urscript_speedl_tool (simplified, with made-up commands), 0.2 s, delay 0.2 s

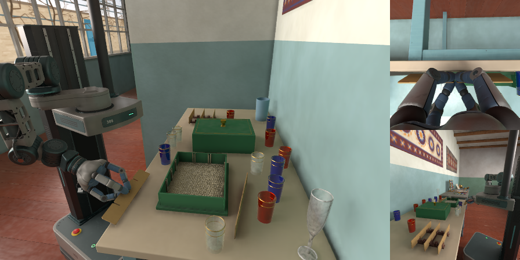R -245 457 586, 87 47 -17, 46 -63 63, 5, tips 0 -11 156, 12 0 155, 0 12 156, -12 0 156. Base. Camera 481, -1 39 92, 100 2 0

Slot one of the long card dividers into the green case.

speedl(in_tool([-0.020, 0.022, -0.001, 0.00, 0.00, 0.00]), a=5)
rq_move(255)
set_thumb([0.000, 0.000, 0.000])
set_index([0.000, 0.000, 0.000])
set_middle([0.000, 0.000, 0.000])
set_ring([0.000, 0.000, 0.000])
set_base([0.000, 0.000, 0.00])
